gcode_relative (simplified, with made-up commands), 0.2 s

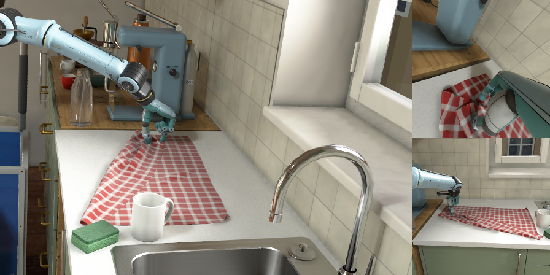R 442 706 22, 0 0 -100, -41 91 0, 24, tips 18 26 148, 18 85 149, 8 52 88, -11 48 79, -25 46 71. Camera 2249 284 711, -89 30 -34, 28 95 11

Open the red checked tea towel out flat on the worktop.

G91 G1 X0.1 Y0.2 Z-1.7 A0.0 B0.0 C0.0 S19.1
M100 (thumb) 0.2 4.5 -0.5
M100 (index) 0.1 -5.2 0.0
